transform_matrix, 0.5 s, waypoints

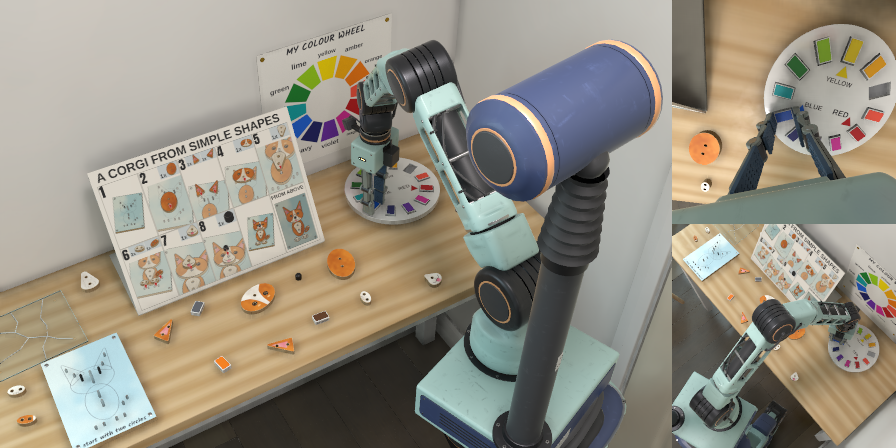R 514 -240 39, 1 0 -100, 10 -99 1, 29. Base. Camera -346 835 1314, 48 -53 -70, -76 -65 -2
matrix: 0.994 0.105 0.011 0.514 0.105 -0.994 -0.004 -0.240 0.011 0.005 -1.000 0.039; gripper: 0.029
base: 0.000 0.000 0.000

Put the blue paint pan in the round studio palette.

matrix: 0.994 0.105 0.012 0.514 0.105 -0.994 -0.006 -0.240 0.011 0.007 -1.000 0.038; gripper: 0.044
